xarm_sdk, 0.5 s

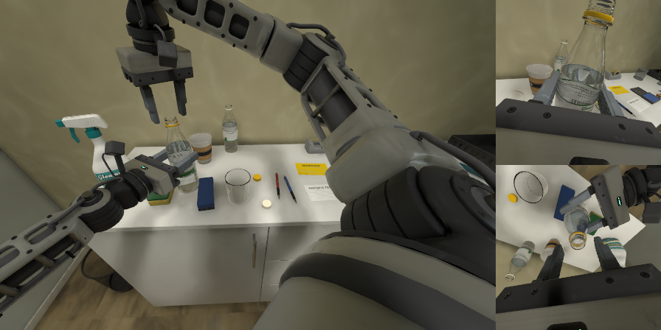R 482 -220 304, 17 0 -98, 2 100 0, 52. L 484 -229 193, 26 -96 0, -96 -26 0, 60. Camera 99 -64 445, 54 -58 -61, -73 -68 0
right.set_servo_cartesian([481.5, -219.8, 304.2, -180.0, 10.0, 179.0])
right.set_gripper_position(403)
left.set_servo_cartesian([483.7, -229.5, 193.1, -110.8, -89.7, -144.0])
left.set_gripper_position(463)

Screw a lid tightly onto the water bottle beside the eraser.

right.set_servo_cartesian([510.0, -270.9, 312.4, -180.0, 8.1, 172.4])
left.set_servo_cartesian([482.9, -228.7, 193.9, -92.5, -89.7, -162.2])
left.set_gripper_position(386)
